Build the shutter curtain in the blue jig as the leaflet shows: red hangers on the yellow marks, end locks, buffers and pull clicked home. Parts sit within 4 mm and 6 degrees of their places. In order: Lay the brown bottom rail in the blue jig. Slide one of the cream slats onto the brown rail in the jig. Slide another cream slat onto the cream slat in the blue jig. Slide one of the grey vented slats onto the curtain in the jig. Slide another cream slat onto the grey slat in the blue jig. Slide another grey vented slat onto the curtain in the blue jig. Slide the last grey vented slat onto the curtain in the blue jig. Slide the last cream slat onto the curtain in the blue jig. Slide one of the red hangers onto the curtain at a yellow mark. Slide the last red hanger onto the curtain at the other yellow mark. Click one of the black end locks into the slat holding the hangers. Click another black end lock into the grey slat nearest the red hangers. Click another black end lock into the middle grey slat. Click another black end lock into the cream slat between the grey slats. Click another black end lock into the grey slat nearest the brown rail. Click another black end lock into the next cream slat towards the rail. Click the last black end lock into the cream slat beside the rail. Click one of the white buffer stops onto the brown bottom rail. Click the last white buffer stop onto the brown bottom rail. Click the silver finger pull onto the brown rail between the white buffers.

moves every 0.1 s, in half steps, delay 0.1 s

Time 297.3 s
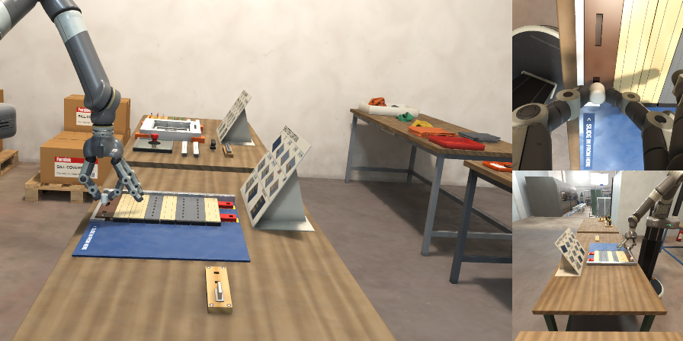C514 R398620633504600500599496512016t500479675i530599675m500518677r470602674e341472658

R499524501
R500524500
R500520500
R500516500
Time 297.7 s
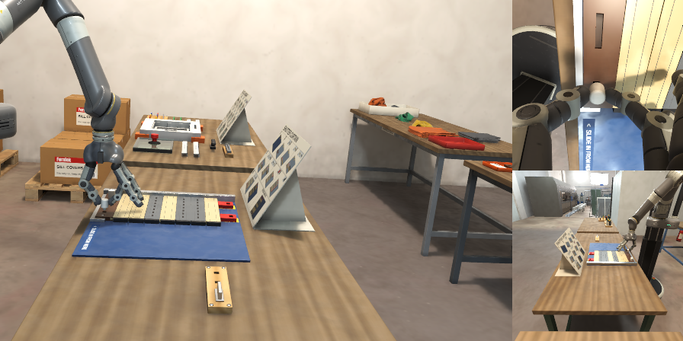C514 R398625633504600500599496512016t500479675i530599675m500518677r470602674e343475659

R500512500
hold
hold
R500500500
hold
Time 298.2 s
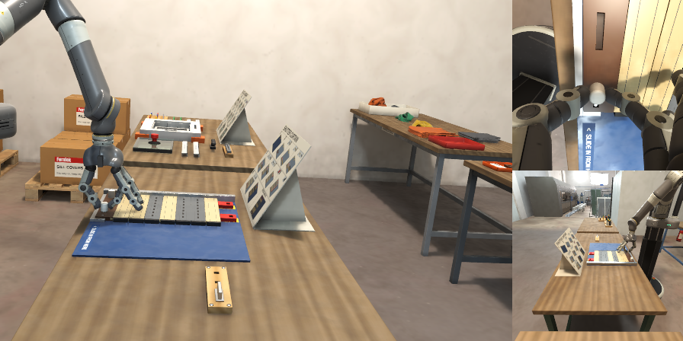C514 R398627633504600500599496512016t500479675i530599675m500518677r470602674e344477660

Rt500512496m500481493
R500504500t500514495m500478491
R500508500
R500510500r500506496
R500510500m500479491
